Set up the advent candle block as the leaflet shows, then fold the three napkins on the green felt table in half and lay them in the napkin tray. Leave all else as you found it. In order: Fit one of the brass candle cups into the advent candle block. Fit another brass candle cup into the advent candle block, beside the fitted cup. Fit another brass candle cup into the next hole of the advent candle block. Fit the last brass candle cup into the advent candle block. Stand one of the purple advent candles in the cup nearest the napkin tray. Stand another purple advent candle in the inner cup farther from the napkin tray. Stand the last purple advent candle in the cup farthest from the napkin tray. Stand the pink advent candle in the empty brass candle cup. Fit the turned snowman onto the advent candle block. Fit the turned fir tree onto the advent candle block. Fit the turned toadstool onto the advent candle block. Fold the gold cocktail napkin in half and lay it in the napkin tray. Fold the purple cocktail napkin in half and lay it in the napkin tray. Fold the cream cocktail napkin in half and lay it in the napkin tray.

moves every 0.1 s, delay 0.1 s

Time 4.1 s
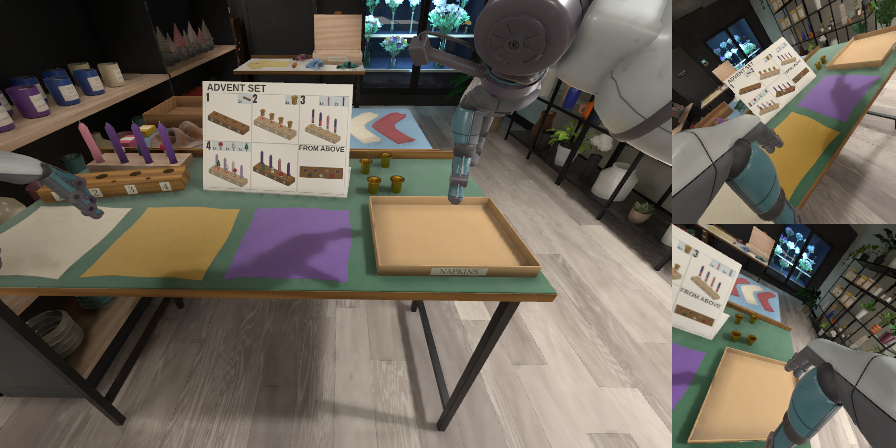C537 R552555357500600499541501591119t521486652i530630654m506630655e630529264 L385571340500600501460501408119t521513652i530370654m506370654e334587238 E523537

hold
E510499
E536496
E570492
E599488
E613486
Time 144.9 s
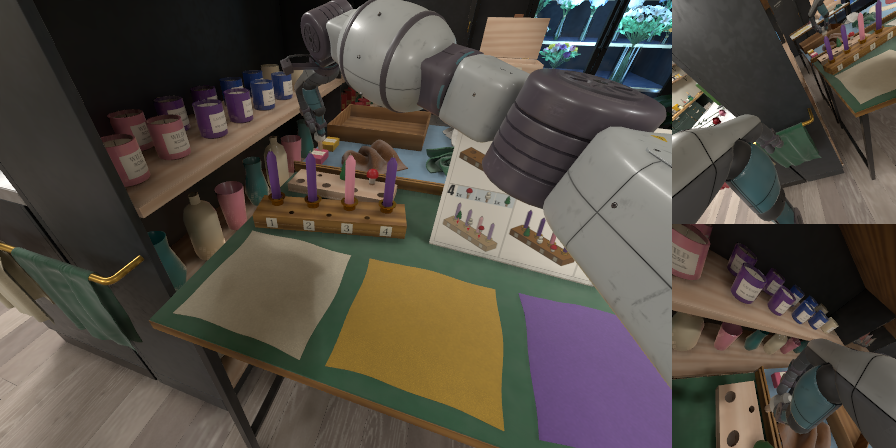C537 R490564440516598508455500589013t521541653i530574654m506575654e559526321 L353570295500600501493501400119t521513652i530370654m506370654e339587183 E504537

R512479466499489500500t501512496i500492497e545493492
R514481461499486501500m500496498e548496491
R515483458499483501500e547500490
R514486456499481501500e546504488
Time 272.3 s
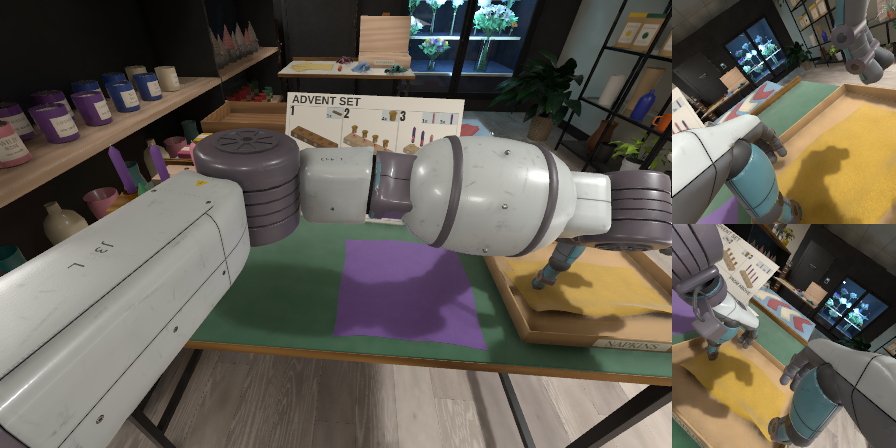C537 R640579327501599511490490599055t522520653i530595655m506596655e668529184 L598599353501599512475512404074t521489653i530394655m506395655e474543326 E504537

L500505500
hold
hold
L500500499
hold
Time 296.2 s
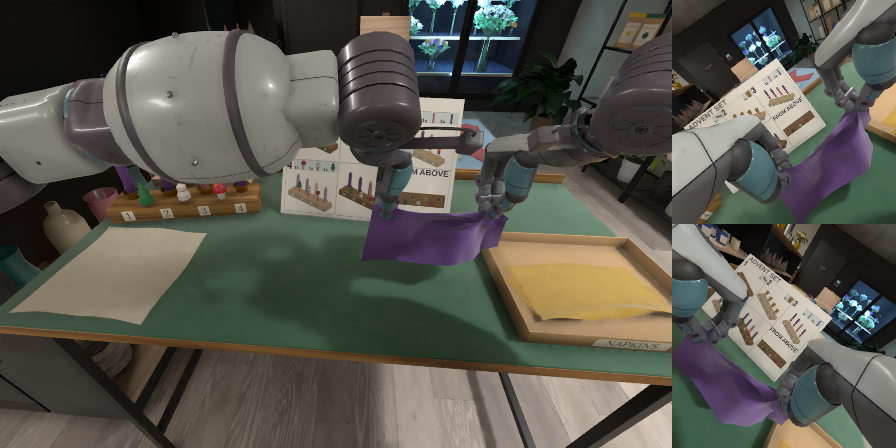C537 R568569352500600507490493599000t521553651i529568654m506565652e658548252 L522570355500600507475507403000t522448651i530430654m507433652e401530322 E504537

R532499505502500500500 L532499504503500500500
R533499506502500500500 L533499505
R534499506502500500500 L534500505502500499500e531497508
R534500506502500500500 L534499506502500499500
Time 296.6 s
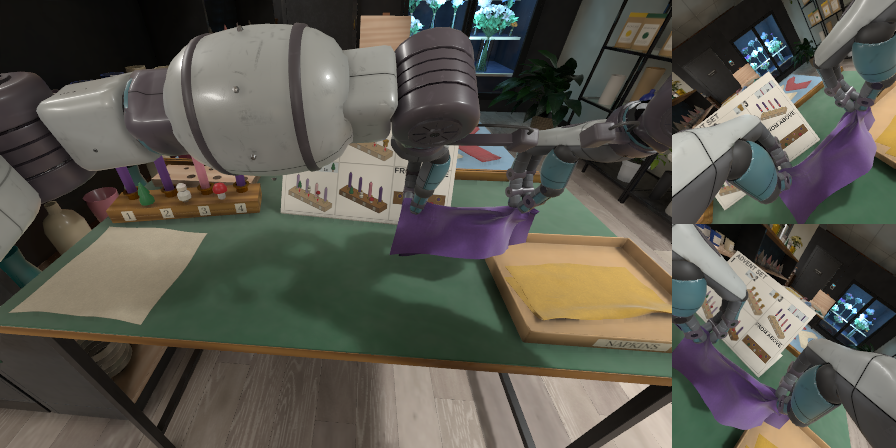C537 R583568354501599511490489599000t521553651i529568654m506565652e663547242 L537568357500599511475510404000t522448651i530430654m507433652e415528326 E504537

R535499506502500500500 L534499506503500500500
R535500506502501499500 L534500507
R535500507502501500500 L534500507502500500500
R534500508502500500500 L534500508502500499500e531497503
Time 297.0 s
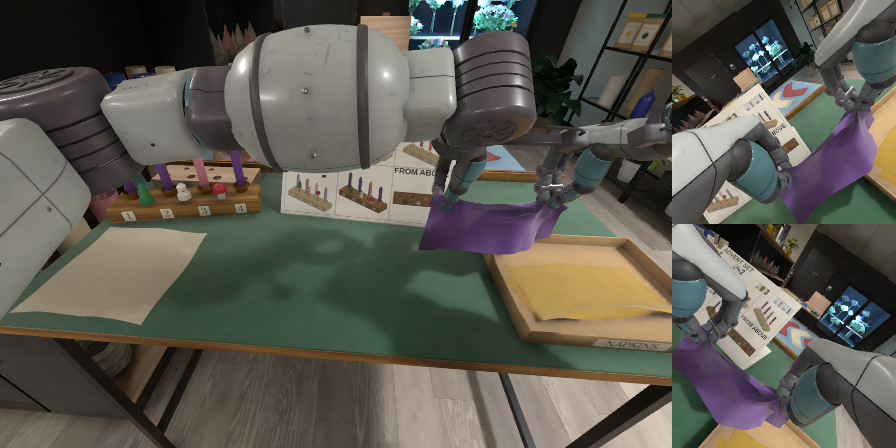C537 R597567357501599513490487599000t521553651i529568654m506565652e665546234 L551567360500599513476513404000t522448651i530430654m507433652e429527329 E504537

R534499509502500500500 L533500509503500499500
R533499509502500500500 L532499509
R532500510503500500500 L532500510502501500500
R532500512 L533500511503501499500e530498500
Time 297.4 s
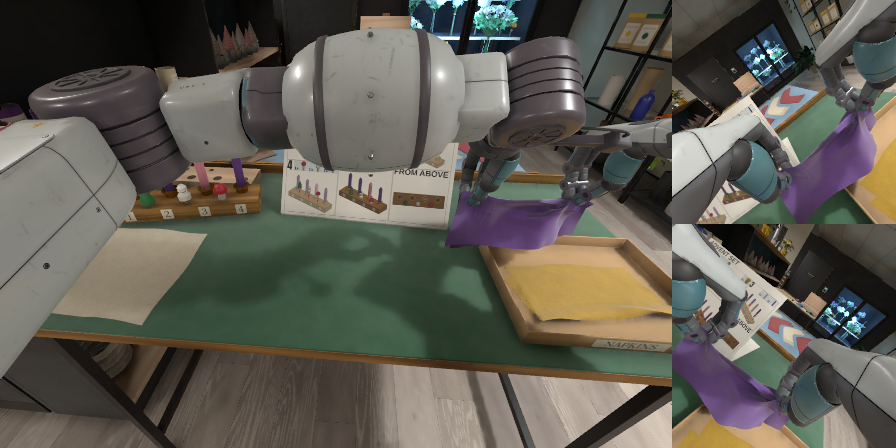C537 R611568360501599515490485598000t521553651i529568654m506565652e667545228 L565568363501599516476515404000t522448651i530430654m507433652e442527330 E504537

R533501512502500499500 L533501512503500499500
R534502512503500499500 L533501512503500499500
R534502513 L534502513503500499500
R534503514503501500500e501498497 L534503514503500500500e533500496
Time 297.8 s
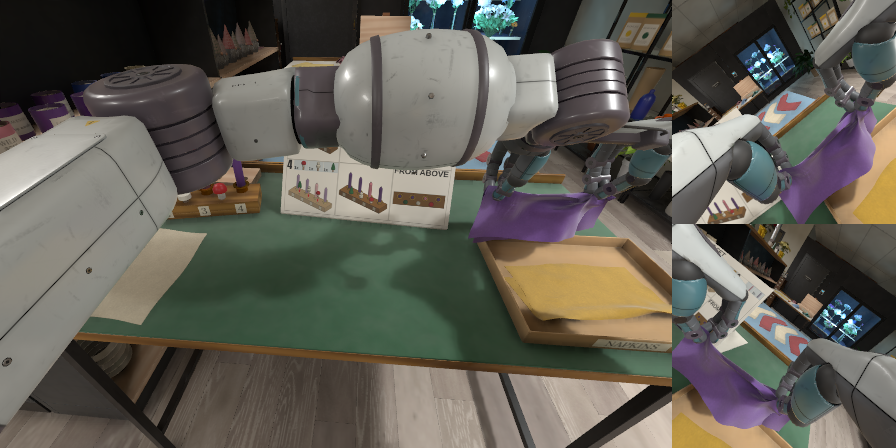C537 R622567364501598518490482598000t521553651i529568654m506565652e667545225 L576568367501598518476518405000t522448651i530430654m507433652e455527329 E504537

R532503516e500498500 L532503516503500500500e532500496
R530504516503500500500 L529504517503500499500e528500495
R525504518 L525504519503500499500
R521505520503500499500 L521505520503500499500
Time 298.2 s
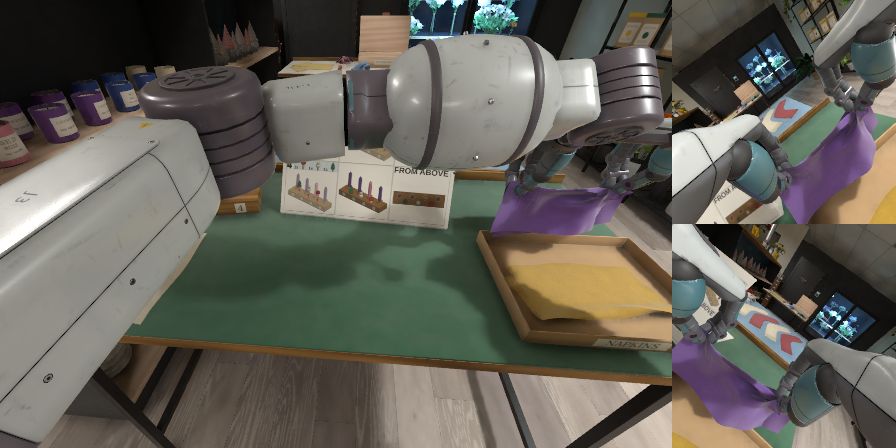C537 R637569371501598522490479597000t521553651i529568654m506565652e667544226 L591569374501598521475521405000t522448651i530430654m507433652e468527327 E504537

R516510520 L517510520
R513512519502501499500 L513513519502500499500
R509511515502500500500 L508512515502500499500
R506509511 L505509511
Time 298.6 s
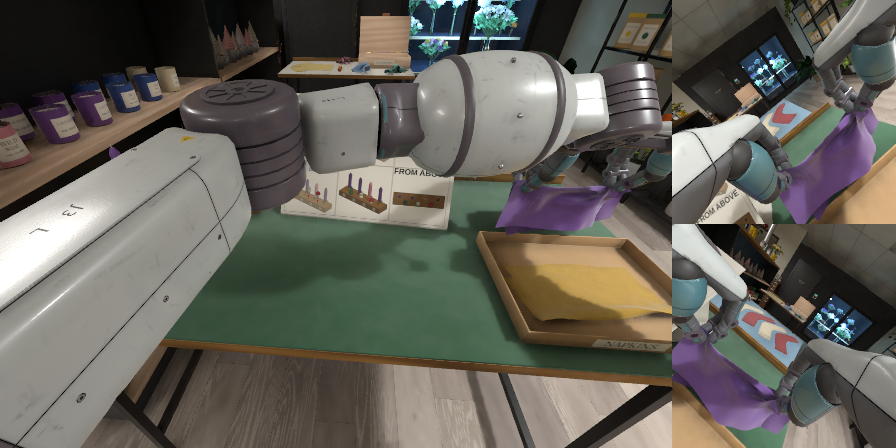C537 R645573379502597524490476597000t521553651i529568654m506565652e666547230 L599573382501597524476523406000t522448651i530430654m507433652e477530325 E504537

R504505505 L502505506
L501502502501501500500
hold
hold
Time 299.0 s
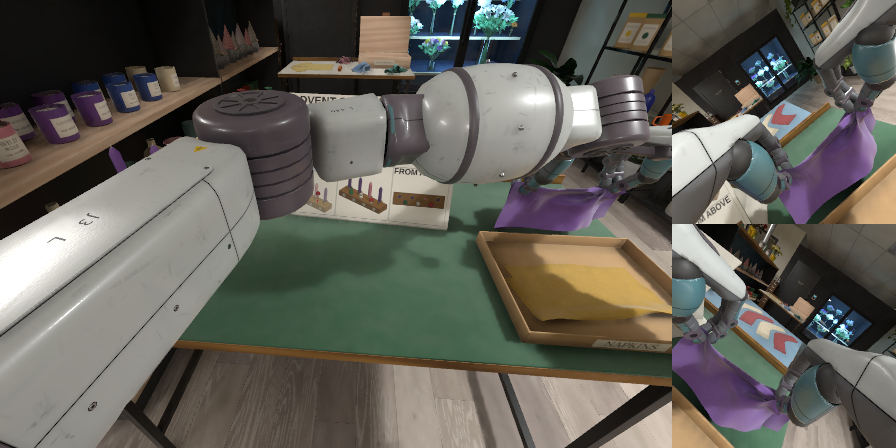C537 R647575382501597525490475596000t521553651i529568654m506565652e665548232 L601575385502597525476525406000t522448651i530430654m507433652e479532325 E504537

hold
hold
hold
hold
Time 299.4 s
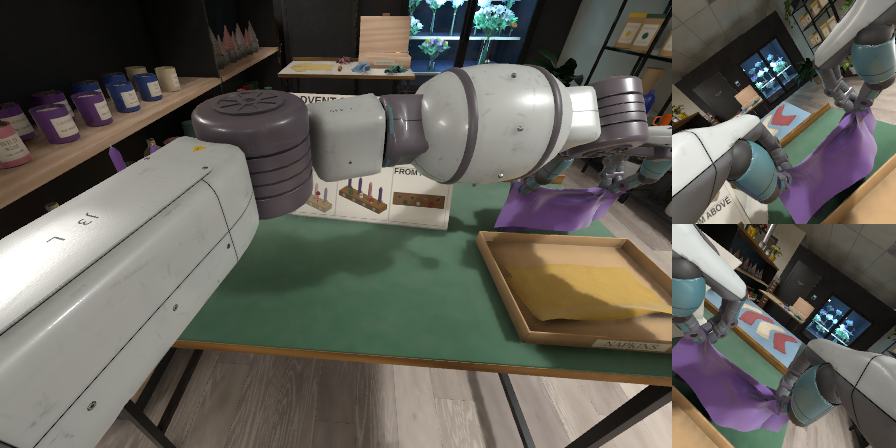C537 R647575382502597526490475596000t521553651i529568654m506565652e665548232 L601575385502597526475525406000t522448651i530430654m507433652e478532325 E504537

hold
hold
hold
hold
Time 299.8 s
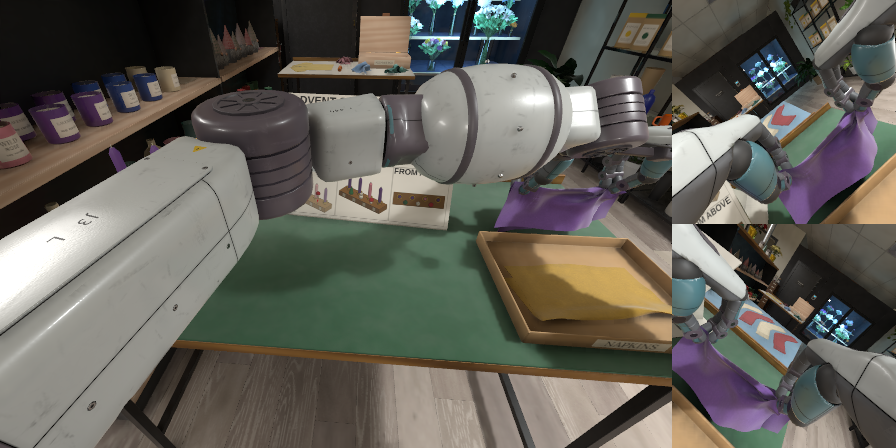C537 R647575382502597526490475596000t521553651i529568654m506565652e665548232 L601575385502597526475525406000t522448651i530430654m507433652e478532325 E504537

hold
hold
hold
hold
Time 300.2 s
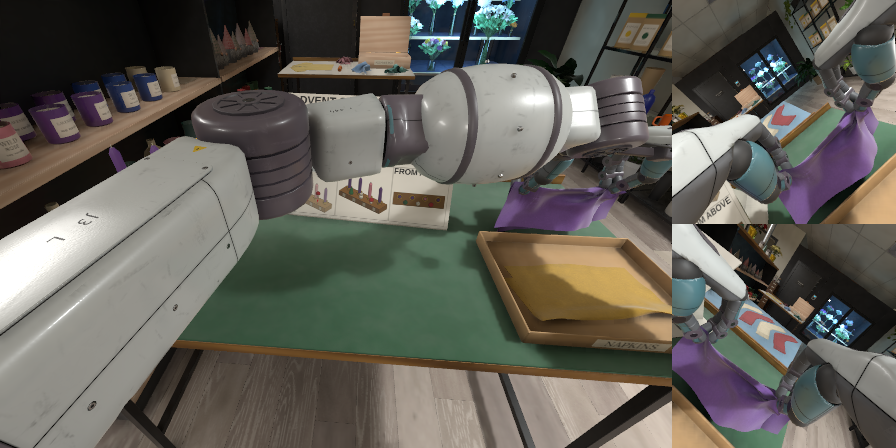C537 R647575382502597526490475596000t521553651i529568654m506565652e665548232 L601575385502597526475525406000t522448651i530430654m507433652e478532325 E504537

hold
hold
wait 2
R499503501 L499503501
R498506501 L498507501
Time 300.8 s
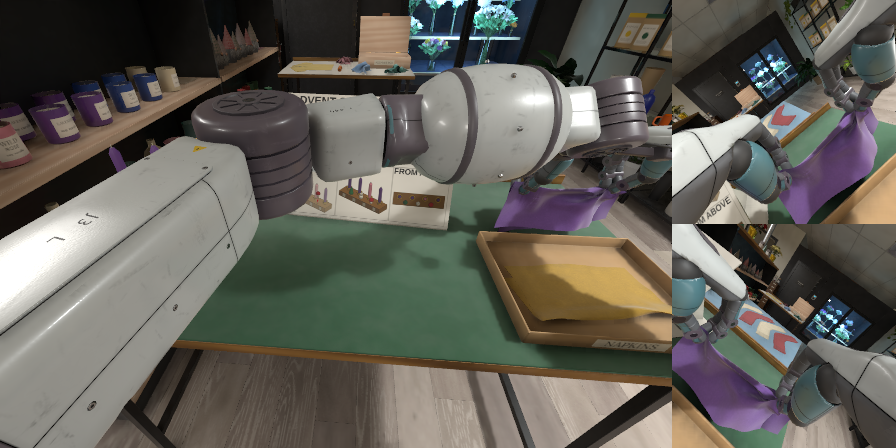C537 R647575382502597526490475596000t521553651i529568654m506565652e665548232 L601575385502597526475525406000t522448651i530430654m507433652e478532325 E504537

R497510502 L497510501
R498510501 L498511501e498503501
R498510498 L499509498e499501501
R500508494 L499508495
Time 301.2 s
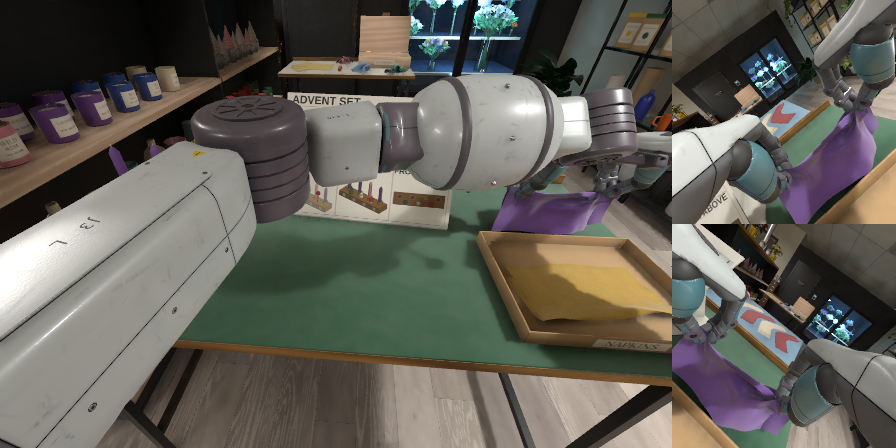C537 R646579382502597526490475596000t521553651i529568654m506565652e665548232 L600579385502597526475525406000t522448651i530430654m507433652e478533325 E504537

R500506489 L499505489
R499504486 L499505486
R499504484 L499503484
R499503485 L499503486
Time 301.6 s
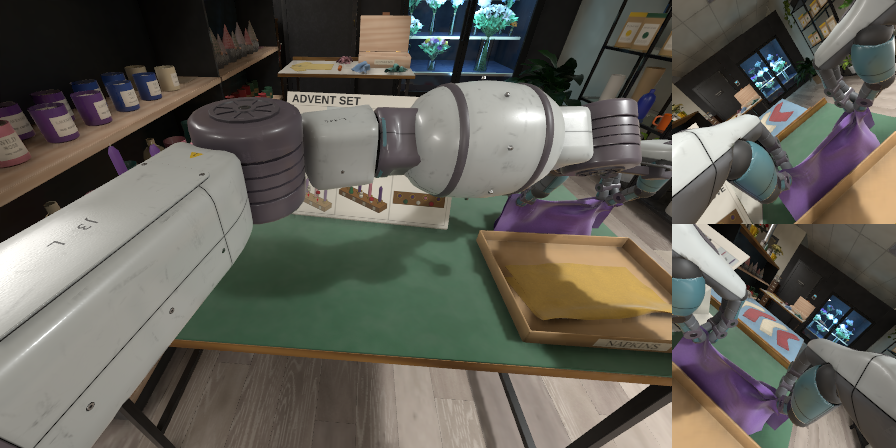C537 R645581378502597526490475596000t521553651i529568654m506565652e666548228 L599581381502597526475525407000t522448651i530430654m507433652e476534326 E504537

R500503486 L499502486
R499502486 L499502487e498498500
R499501486 L499501486e498497500
R499500486 L498501486e498498501
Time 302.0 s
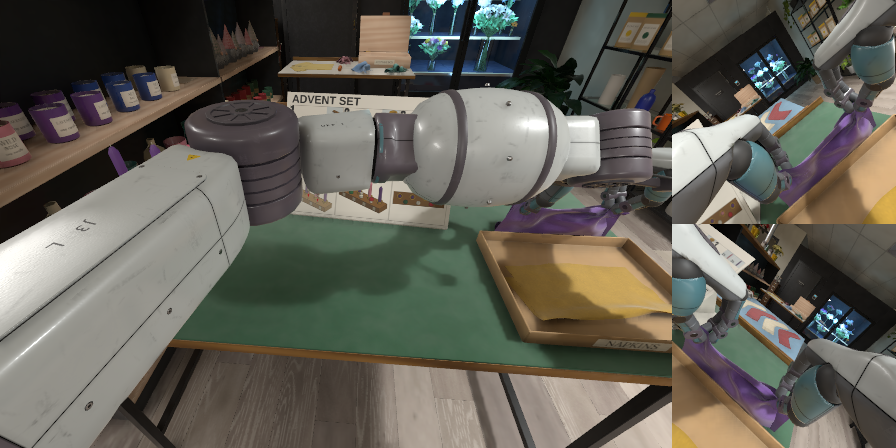C537 R645582372502597526490475596000t521553651i529568654m506565652e668547222 L599582375502597526475525407000t522448651i530430654m507433652e475535326 E504537

R499502486 L499502485e499500501
R499503486 L499502487
R500502487 L500501487
R499504486 L498504487
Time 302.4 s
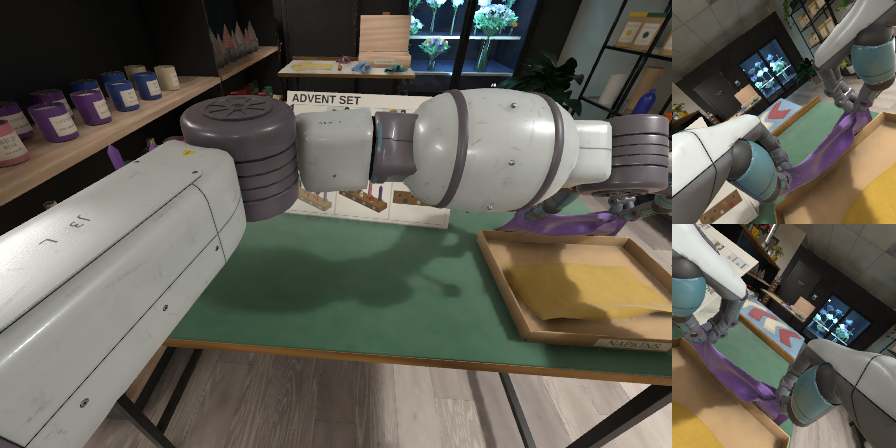C537 R644582366502597526490475596000t521553651i529568654m506565652e669544216 L598582369502597526475525407000t522448651i530430654m507433652e474534326 E504537

R499504486 L499504486
R499504486501500500500 L499504486
R500504486 L499504486
R499505486 L499505487501499500500e499499500
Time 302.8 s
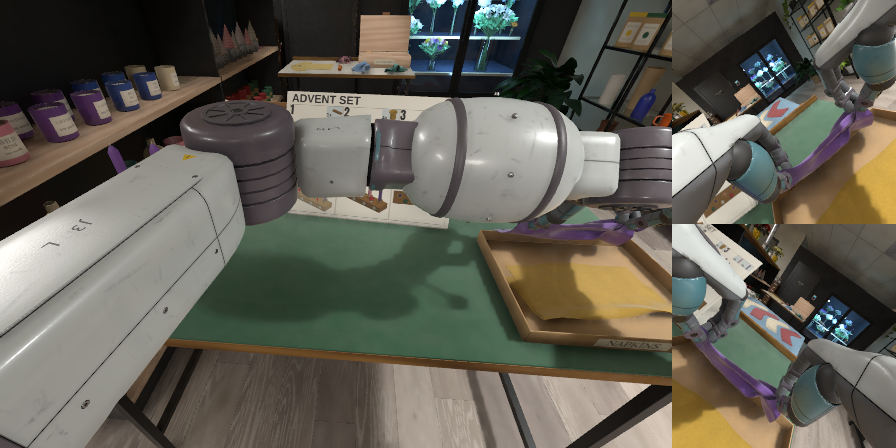C537 R644583360502596527490474596000t521553651i529568654m506565652e669542210 L598584364502597526475525407000t522448651i530430654m507433652e474535326 E504537

R500505487 L499505487
R499506487501500500500 L499505487
R500506487 L499505487501500501500
R499507487 L499506487
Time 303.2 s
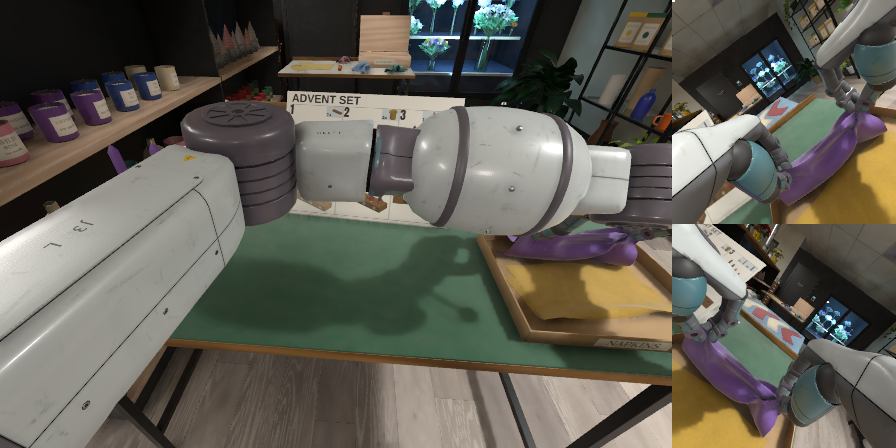C537 R643585355502596528490473596000t521553651i529568654m506565652e670539204 L597585359502596527476527407000t522448651i530430654m507433652e474535326 E504537

R499506488501500501500 L500506487501500500500
R500507488 L499507488501500500500
R500507488501500500500 L499508488
R499508487501500500500 L499508488501500500500e501512499
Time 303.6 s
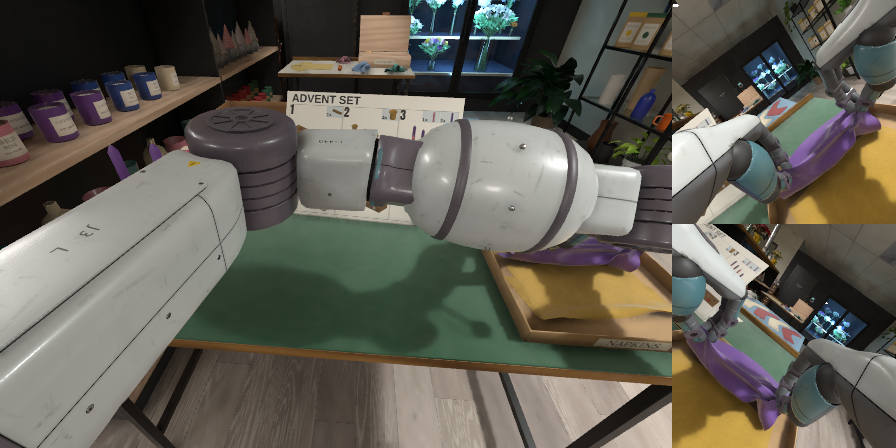C537 R643588351502596529490472595000t521553651i529568654m506565652e670536199 L597588354502596529476528407000t522448651i530430654m507433652e474537326 E504537

R499509488502500500500 L499508487501500500500e500517499
R500509488502500500500 L499508488502500500500e500518499
R500509489502500500500 L499509488502500500500
R500509489502500500500 L499508489502500500500
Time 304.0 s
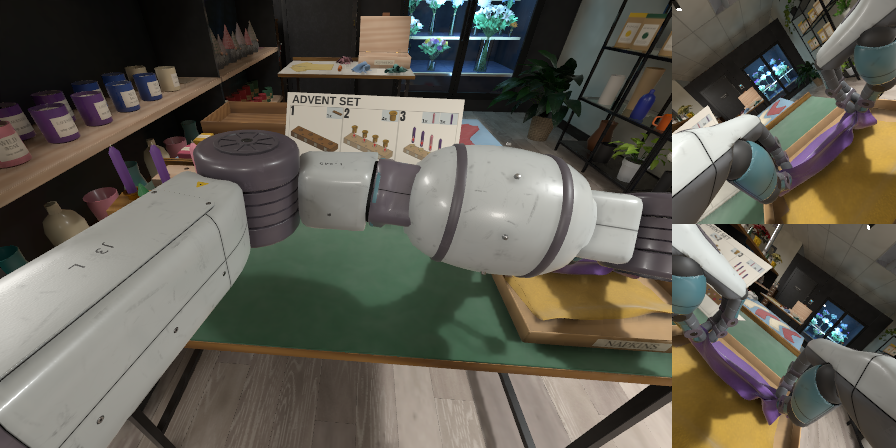C537 R643592345502595531490469595000t521553651i529568654m506565652e670534194 L597592349502595531476530408000t522448651i530430654m507433652e474543326 E504537

R499509489 L499508489502500500500
R499509489502500500500 L499509489502500500500
R499509489 L499510489
R499510489 L499510490e502515498
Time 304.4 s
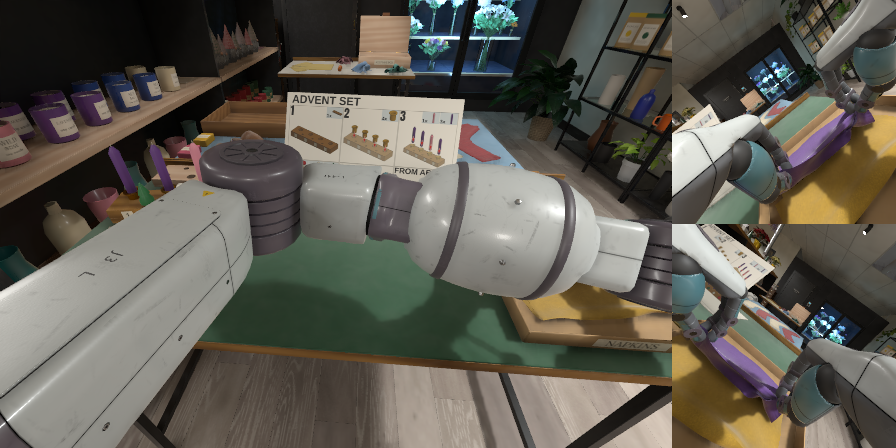C537 R643596341502594534490466594000t521553651i529568654m506565652e669531190 L597595344503594533476533409000t522448651i530430654m507433652e475546326 E504537

R499509491 L500508491e501519498
R500509493 L500508492e501519498
R500507494 L500506494501500500500e501512498
R500505496 L500505495
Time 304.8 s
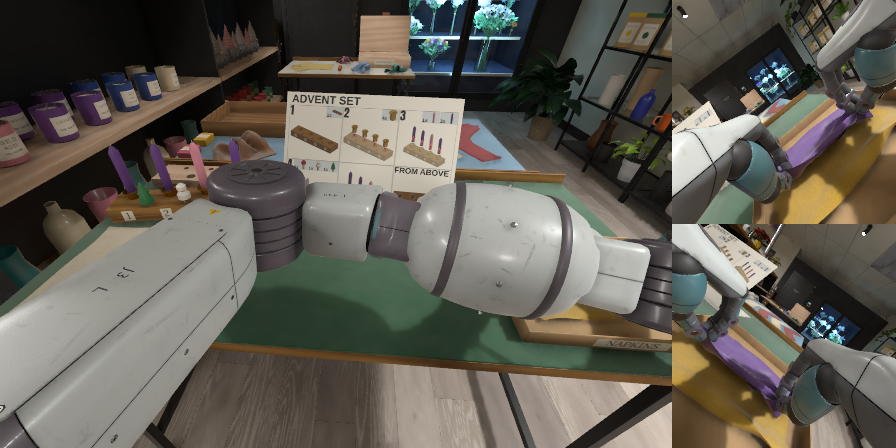C537 R642599338502594534490466594000t521553651i529568654m506565652e669529187 L596598341502594533476533409000t522448651i530430654m507433652e476552325 E504537

R500502497
hold
R500500500
hold
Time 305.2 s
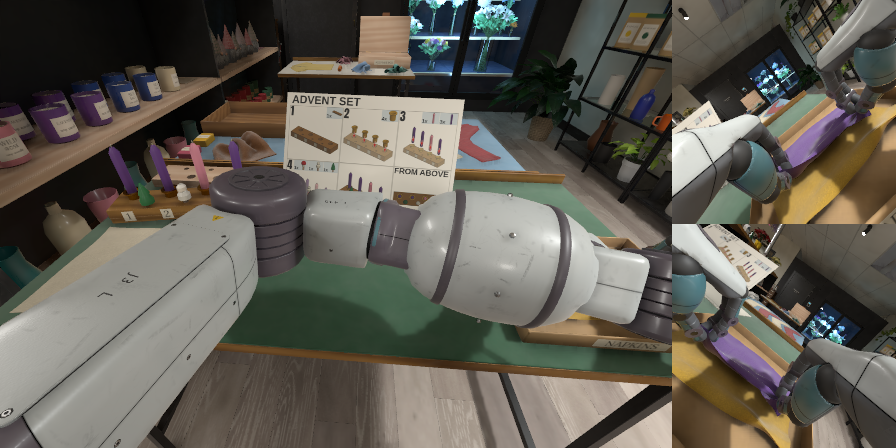C537 R642600337502594534490466594000t521553651i529568654m506565652e669529186 L596600340502594534476534409000t522448651i530430654m507433652e476554325 E504537

hold
hold
R500499498 L499499498
R500499496 L499499496
R500498495 L499498494
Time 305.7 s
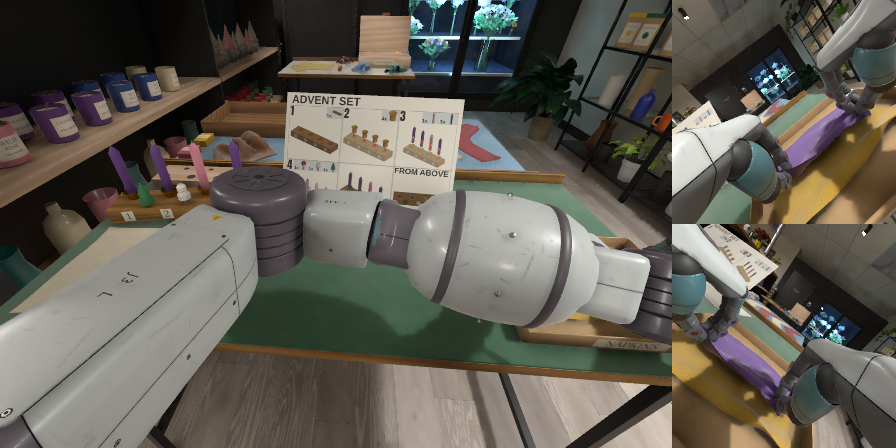C537 R642600336502594534490466594000t521553651i529568654m506565652e668529186 L596600340502594534476534409000t522448651i530430654m507433652e476554325 E504537

R500499494e499500494 L500498494
R500498494 L500498494
R500499495 L500499495t502482493
R500498497t502513495i500489495m500499499 L500498497t502487495i499511496m500502499
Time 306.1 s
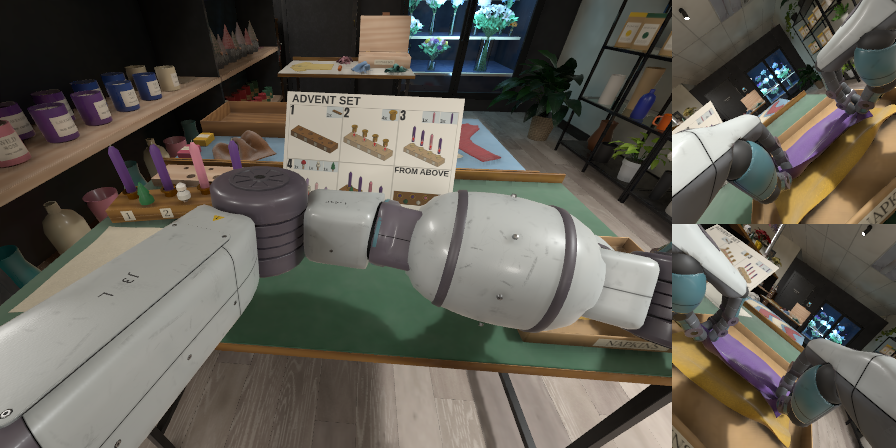C537 R642599334502594534490466594000t521553651i529568654m506565652e668528184 L596599337502594534476534409000t522448651i530430654m507433652e476554325 E504537

Rt501501500i500497499m500503501 Lt500499500i499503499m499497501
R500500499t500491502i500504500m500508502 L500500499t500508502i500497500m499494502
Rt500490502i500505501m500508502 L500500499t500510502
Rt501490502i500506501 Lt500510502i500496501
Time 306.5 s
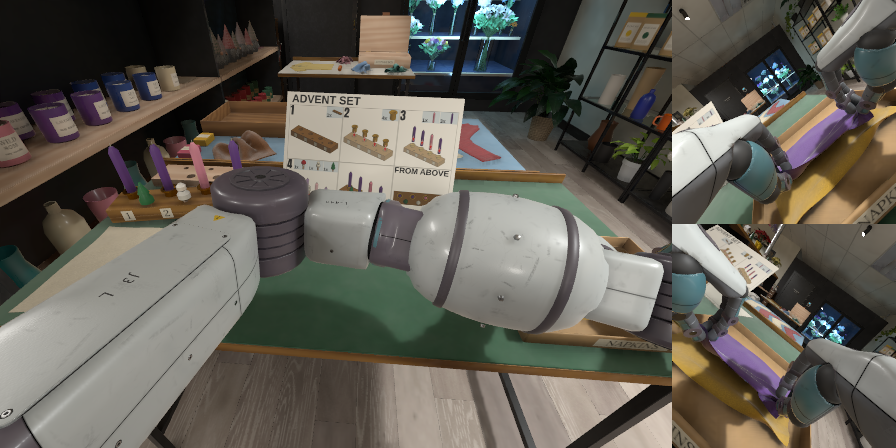C537 R642599333502594534490466594000t521551652i530568654m506568653e668527183 L596598337502594534476534409000t521449652i530430654m506430653e476554324 E504537

R500499500t500496501i500503501 Lt500505501i500497501m500498501
Rt500497500i500503500m500502500 Lt500503500i500497500m500497500
Li500498500
L500499500
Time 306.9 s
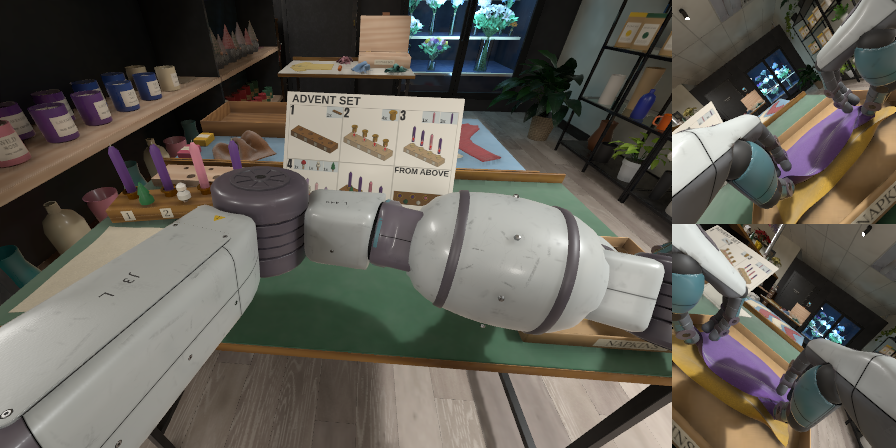C537 R642599333502594534490466594013t521542653i530575655m506575654e668527183 L596598336502594534476534409013t521459653i530425654m506425654e476554324 E504537

Rt500499500m500501500 Lt500502500i500498500m500498500
R499500499t500497500i500502500m500503500 Lt500502500i500498500m500498500
L500500499t500502500i500498500
Ri500502500
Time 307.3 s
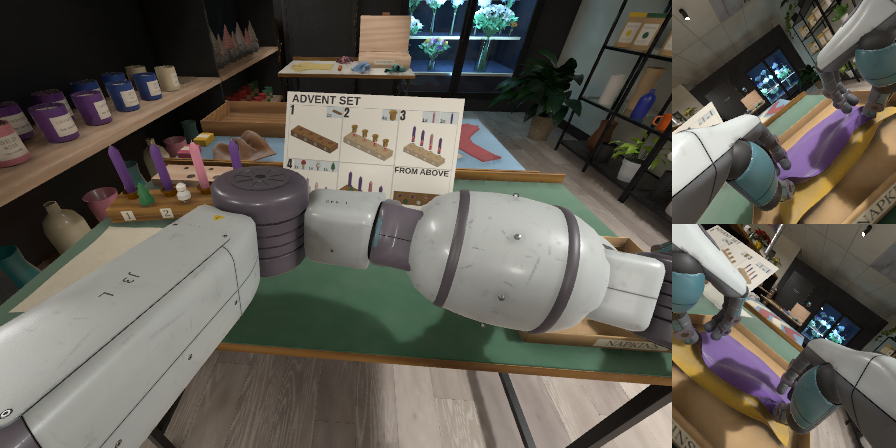C537 R642599333502594534490466594017t521539653i530577655m506577654e668527183 L596598336502594534476534409018t521461653i530423654m506423654e476554324 E504537

Ri500502500m500501500 Lt500502500i500498500m500498500
R500499500t500497500i500503500m500503500 Lt500503500i500497500m500497500
hold
Rt500498500m500502500
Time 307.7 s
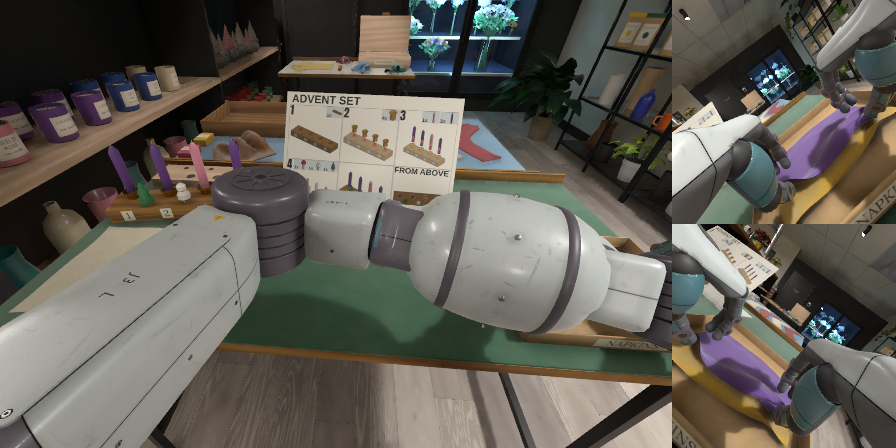C537 R642598333502594534490466594023t521537653i530579655m506580654e668527182 L596598336502594534476534409023t521464653i530420654m506420654e476554324 E504537

Rt500499500i500501500m500501500 Lt500502500i500498500m500498500
R500500499t500498500i500503500m500502500 L500500499t500502500i500498500m500497500
Li500498500
L500499499
Rt500498500m500501500 Lt500502500i500498500m500499500
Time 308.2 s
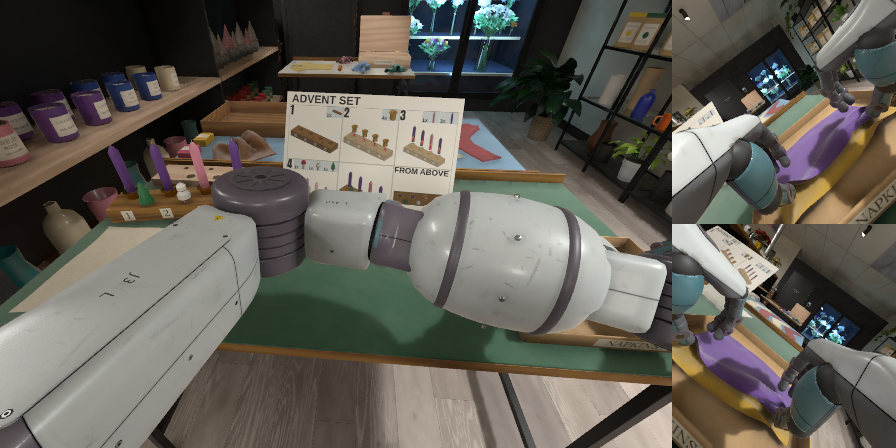C537 R642598333502594534490466594028t521534653i530582655m506582654e668526182 L596598336502594534476534409028t521466653i530418654m505417654e477554324 E504537

Rt501497500i500502500m500503500 Lt500503500i500497500m500498500
hold
hold
R500499499t500499500 L499500499
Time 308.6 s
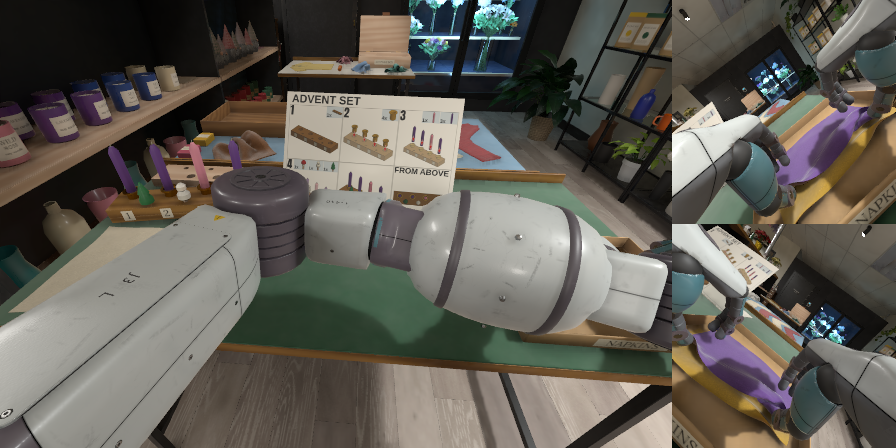C537 R642598333502594534490466594032t521532653i530584655m506584654e668526182 L596598336502594534476534409032t521468653i530415654m505416654e477554324 E504537

R500498496 L499498496
R500496493i500501500 L499496494t501501500m500499500e501495500
R500495491 L500495492
R500495491 L500495491
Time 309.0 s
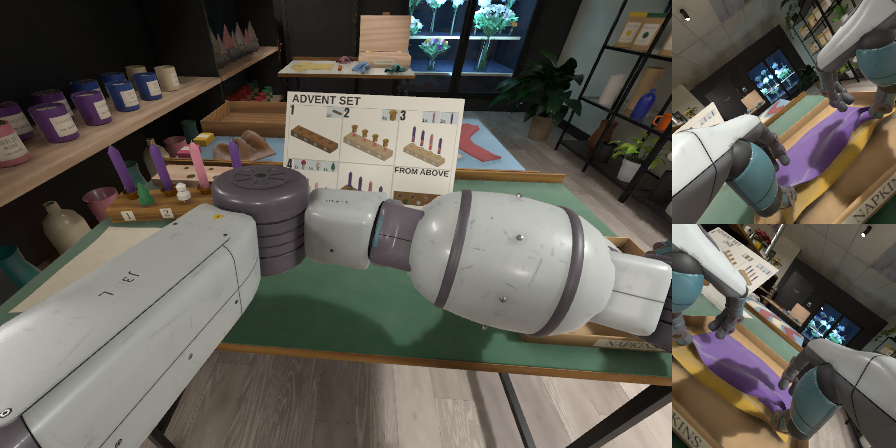C537 R642598331502594534490466594034t522531653i530585655m506585654e667526181 L596597334502594534476534409034t521469653i530415655m505415654e477554324 E504537

R499496492 L500496491
R499495492t500499500m500501500 L499495492t500501500i500499500
R499495492 L499495492
R500495492t500498500i500501500m500502500 L499495492t500502500i500498500m500498500
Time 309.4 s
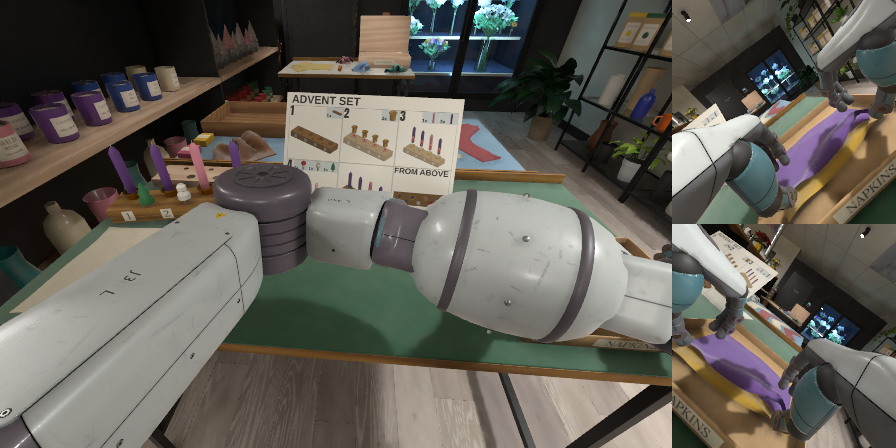C537 R641596328502594534490466594035t522531653i530586655m506586654e666523178 L595595331503594534476534409035t522470653i530414655m505414654e477553324 E504537

R500493494498500500500t500498500i500502500 L500492494498500500500
R501490497496500500500 L500490497496500501500t500502500i500498500m500498500
R500488499495500500500t500498500i500503500m500502500 L500488499495500501500t500502500i500498500m500498500e500493501
R500488499495500500500i500501500 L499488499495500500500t500502500e500492501
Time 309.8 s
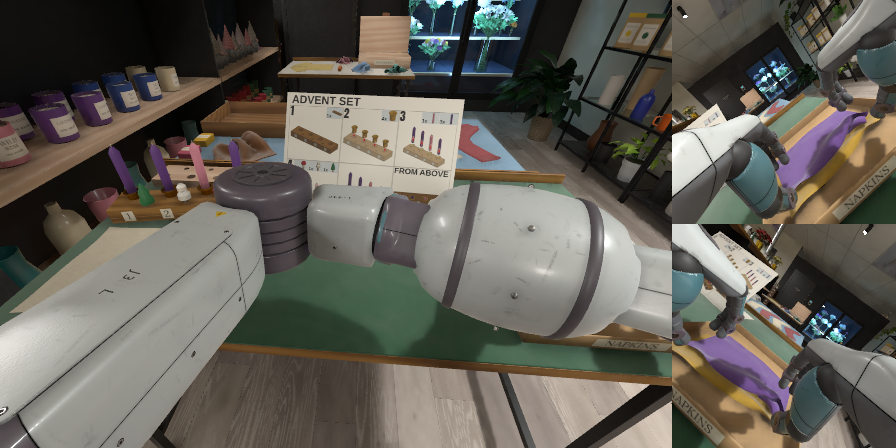C537 R641593325502595532490469594038t521529653i530587655m506587654e666520176 L595592329502595532476531408039t521471653i530412655m505412654e478553324 E504537

R501487499495500500500t500497500i500503500m500503500 L499487499495500500500t500503500i500498500m500497500e498489502
R501487499495500501500t500498500i500501500m500501500 L499488499495500500500m500498500e498486502
R499487503494500501500t500496500i500503500m500503500 L499487503494500501500t500503500i500497500m500497500e496477503
R497486507494500501500t500498500i500501500m500501500 L497486508493500501500i500498500e492471504
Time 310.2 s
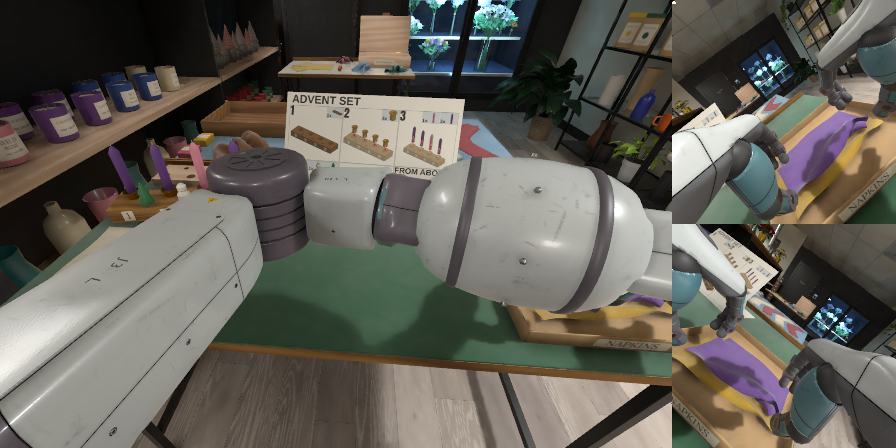C537 R642587325502597524490476597044t521526653i530590655m506590654e666519176 L595587328502597524475524406044t521474653i530410655m505409654e477548325 E504537

R496486510493500500500t500496500i500504500m500504500 L496485511493500500500t500503500i500497500m500497500e490467504
R496486511493500500500t500499500i500501500m500501500 L496485511493500500500m500499500e489467503
R497485510493500500500t500496500i500504500m500504500 L496484510494500500500t500504500i500496500m500497500e492466501
R498486509494500500500 L496485509494500500500e493469500
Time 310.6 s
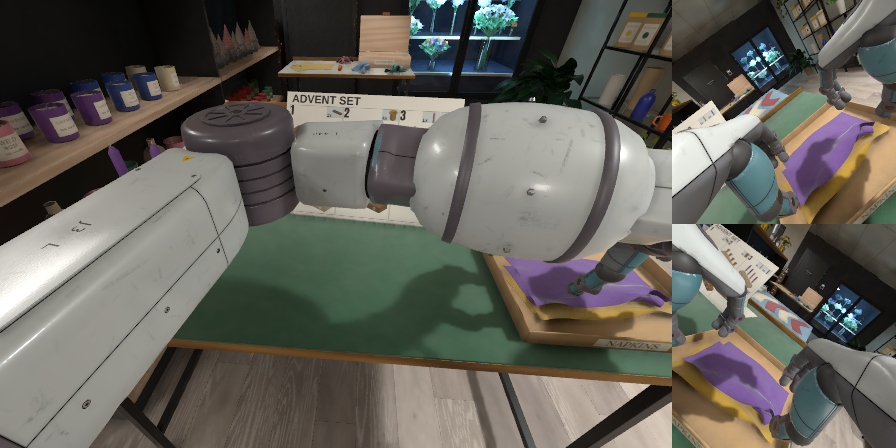C537 R640582328501599515490485598050t521523653i530593655m506593655e667523182 L594581331501599515475515404050t521477653i530407655m505407654e474536326 E504537

R499491506 L497491505496500500500i500498500e495481500
R499496503 L499496502
hold
R500500500500500500500
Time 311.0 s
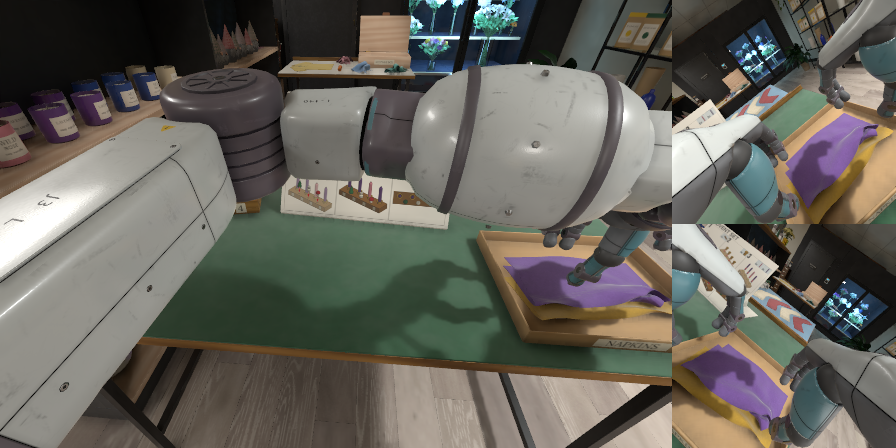C537 R640578330501599511490490599055t521520653i530596655m506596655e669527187 L593578333501599510475510404055t521480653i530404655m505404654e472527326 E504537

hold
R495500501 L495500502i500501500
R487498503499500500500 L486499504499500500500
R476496505498500500500t501501500i500499500m500499500 L476497507498500500500t500499500m501501500
R466495508498500500500 L467496509497500500500e468498505
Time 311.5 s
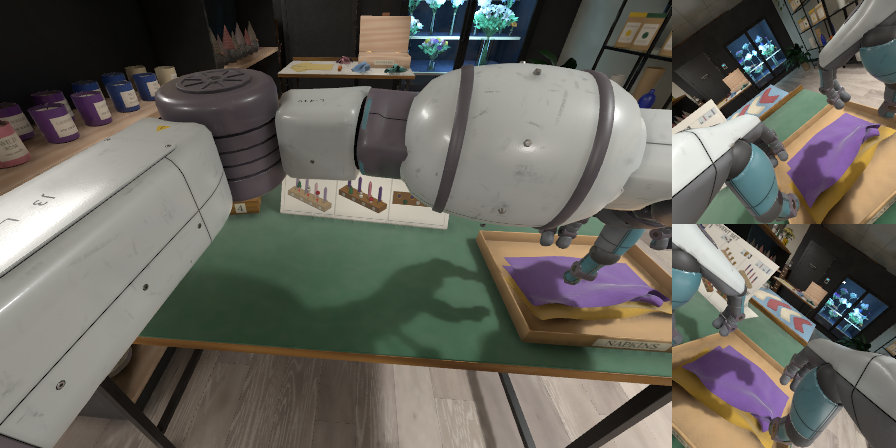C537 R637578330501599510490490599055t521520653i530596655m506596655e668527189 L590577334501599510475510404055t521480653i530405655m505404654e469527327 E504537

R460495509498500500500t500503500 L460496511i500501500
R456495509497500500500t500506500i500497500m500499500 L456495511498500501500t501496500i500503500m500501500
R454496509t500500501i500499500 L455497510497500501500t500499500i500501500e455500503
R453497509498500500500t500503500i500497500m500498500 L455497511t500498500i500501500e454499501
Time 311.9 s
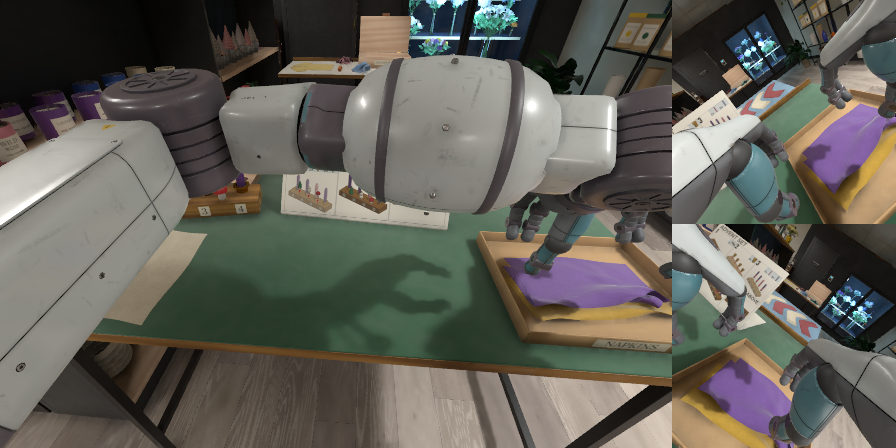C537 R623577334500600507491493599051t521523653i530594655m506595655e670534199 L576576338501600507475507403052t521478653i530406655m506405654e454528329 E504537

R454499508t500499500i500499500 L454498510498500500500t500495500i500503500m500502500e452502500
R453499507e496523540 L453499509t500501500i500501500m499500500e452504497
R453500507499499500500t500501500i500499500e494521541 L453501508t500497500i500503500m500501500e453501495
R453498507t500501500m500499500e491518543 L454499507t500501500i499500500m500502500
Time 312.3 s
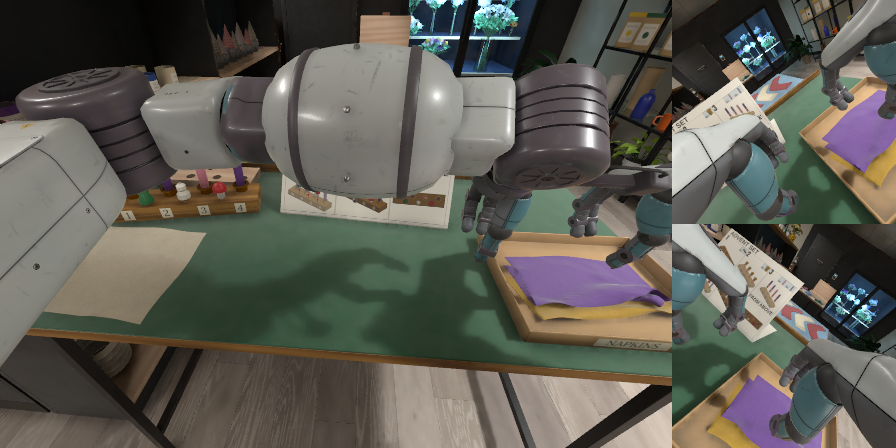C537 R604575337500600505491495599048t521524653i530592655m506593654e669544214 L557575342501600505475505403047t521475653i530409655m506407654e435528329 E504537

R453501506499500500500e489520545 L454501506499500501500i500501500m501500500
R453501506t500505499i500496499m500498499 L453501507t500497500i500503500m500501500
R453500506499500500500t499500500i500499500m501500500 L453500507t500499500i500501500m500501500
R452501505t500503500i500498500m500499500 L453501506499500500500t500499500i500501500m500501500e452504485
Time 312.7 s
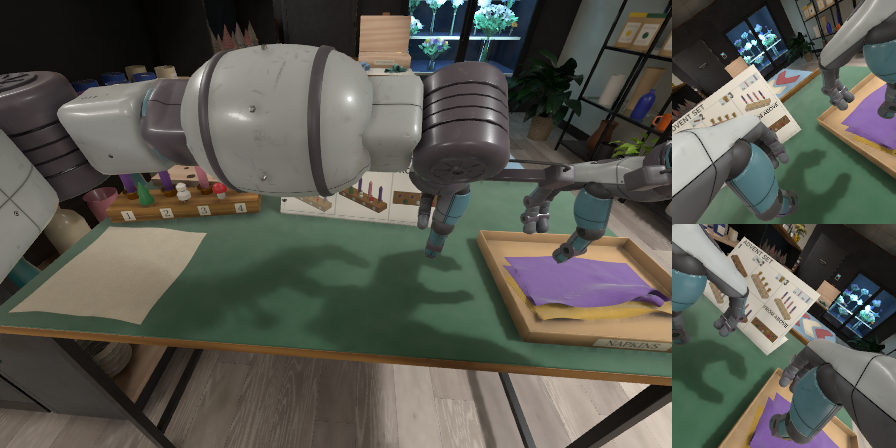C537 R585575340500600504491496599045t521526653i530590655m506592654e665552231 L538575345500600505475505403046t521475653i530410655m506408654e415528326 E504537

R452501505t500499500 L453500505t500496500i500503500m500502500e454503483
R453501504t500501500 L453500504499500500500t500499500i501500500m500502500e452502480
R453501504t500504500i500497500m500499500 L453501504t500498500i500502500m500501500e453503478
R453500504499500500500t500501500i500499500m500498500 L453501504499500500500t500501500i500499500m500502500e455502476
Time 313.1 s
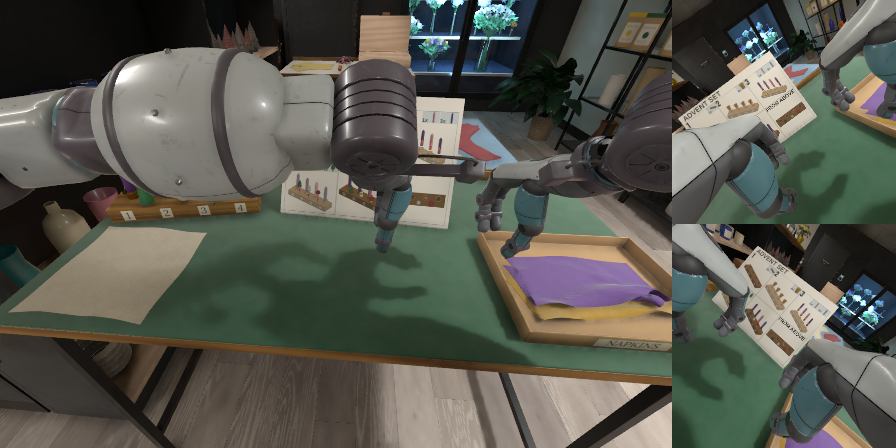C537 R568576342500600504491496599043t521527653i530589655m506591654e658558250 L521575347500600504475504403041t522472653i530412655m506409654e396530319 E504537

R452502504t500502500i500498500m500499500 L453502503m500499500e457505475
R453500504t500499500i500501500m500498500 L453500504t500497500i500502500m500501500e456502472
R452501503i499500500m500498500 L453501504499501500500t500499500i500501500
R453500503500501500500t500502500i500498500m500499500 L453500503t500499500i500501500
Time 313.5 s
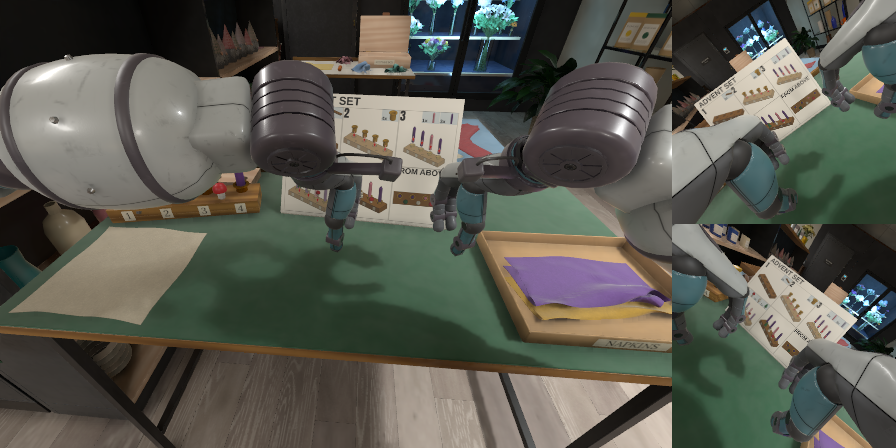C537 R546576344500600502491498600039t521529653i530587655m506589654e646563268 L500576349500600503475503403041t522472653i530412655m506410654e377532309 E504537

R452502503t500501500i500499500e463504540 L453501503t500496499i500503499m500502500
R453501504e463501538 L453501503t500499500i500501500m500502500
R453502504t500504500i500498500m500498500e461502536 L453502504i500501500m499500500e464501464
R453501504t500501500i500499500m500497500e459502534 L453502503t500496500i500503500m500501500e466501463
